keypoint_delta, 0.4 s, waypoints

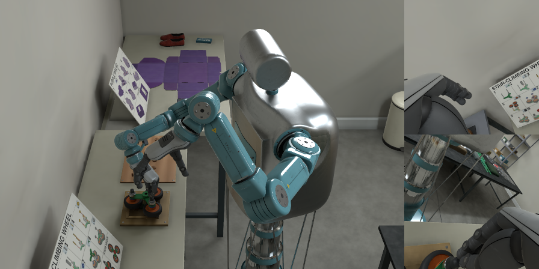R -186 1318 1494, 0 100 0, 70 0 -72, 0, tips 15 43 124, 24 49 125, 6 50 125. L -96 845 1016, 0 100 0, 96 0 29, 96, tips 15 12 123, 21 -106 124, 4 -106 125. Base. Camera 1437, 0 58 82, 100 0 0

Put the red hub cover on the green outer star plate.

R501486500500499500500499500t501509498i498497499m500496499 L500500500 B500500500
